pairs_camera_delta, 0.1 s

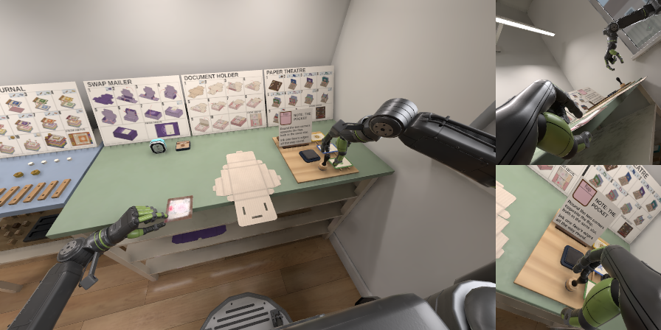R 283 -33 567, 0 72 70, -12 -69 71, 55, tips 15 12 124, 24 82 126, 7 82 125, -10 40 66, -21 39 59. L -281 184 545, 75 5 66, -42 81 41, 12, tips 16 -28 124, 16 -67 125, 7 -44 74, -10 -40 66, -21 -39 59. Base. Head -12 44. Camera 1315, 0 -72 -70

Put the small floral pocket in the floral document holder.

R: position x=+0 y=+0 z=+0 thumb thumb_x=+0 thumb_y=+0 thumb_z=+0 index index_x=+0 index_y=+0 index_z=+0 middle middle_x=-1 middle_y=+0 middle_z=+0 ring ring_x=+0 ring_y=+0 ring_z=+0 little little_x=+0 little_y=+0 little_z=+0 | L: position x=+11 y=-5 z=+5 rotation rx=+0.0 ry=-0.1 rz=+0.0 grip=-12 thumb thumb_x=+1 thumb_y=-13 thumb_z=-3 index index_x=+2 index_y=+13 index_z=-3 middle middle_x=+0 middle_y=+0 middle_z=-2 ring ring_x=+0 ring_y=+0 ring_z=-2 little little_x=+0 little_y=-1 little_z=-1 | base forward=+0 left=+0 turn_left=+0.0
